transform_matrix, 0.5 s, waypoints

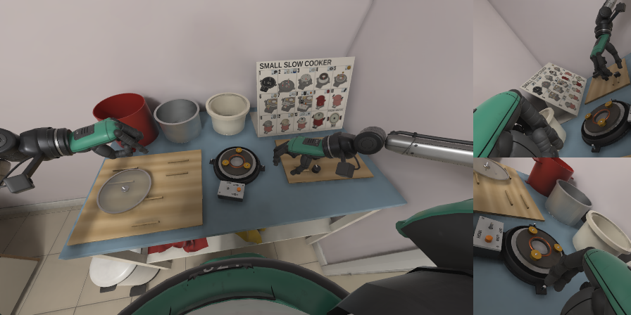R 365 -217 100, 4 19 -98, 70 70 16, 43, tips 15 17 125, 23 75 125, 6 76 125, -10 41 66, -22 39 59. L 418 191 189, 18 -54 -82, -26 78 -57, 0, tips 21 -44 80, 18 -48 124, 6 -43 74, -10 -40 66, -22 -39 60. Base. Head -9 48. Camera 102 -12 515, 61 -10 -79, -16 -99 1
right matrix: -0.717 0.695 0.040 0.365 0.689 0.699 0.191 -0.217 0.104 0.165 -0.981 0.100; gripper: 0.043; thumb: 0.015 0.017 0.125; index: 0.023 0.075 0.125; middle: 0.006 0.076 0.125; ring: -0.010 0.041 0.066; little: -0.022 0.039 0.059
left matrix: -0.947 -0.264 0.185 0.418 -0.322 0.779 -0.538 0.191 -0.002 -0.569 -0.822 0.189; gripper: 0.000; thumb: 0.021 -0.044 0.080; index: 0.018 -0.048 0.124; middle: 0.006 -0.043 0.074; ring: -0.010 -0.040 0.066; little: -0.022 -0.039 0.060
base: 0.000 0.000 0.000
head: -0.158 0.846

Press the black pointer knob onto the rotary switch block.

right matrix: -0.214 0.977 0.007 0.391 0.977 0.214 0.019 -0.369 0.017 0.011 -1.000 0.099; gripper: 0.040; thumb: 0.015 0.019 0.125; index: 0.024 0.075 0.125; middle: 0.006 0.074 0.125; little: -0.021 0.039 0.059
left matrix: -0.947 -0.265 0.185 0.418 -0.323 0.779 -0.537 0.191 -0.002 -0.568 -0.823 0.189; index: 0.017 -0.047 0.124; middle: 0.007 -0.043 0.074
base: 0.000 0.000 -0.001
